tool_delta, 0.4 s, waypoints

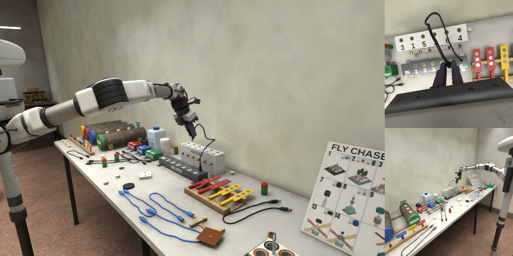R -11 284 1141, 30 91 28, 68 0 -74, 13. Base. Camera 504, -1 22 98, 100 4 0

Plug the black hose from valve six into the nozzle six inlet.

R563503537496535506487 B500500500
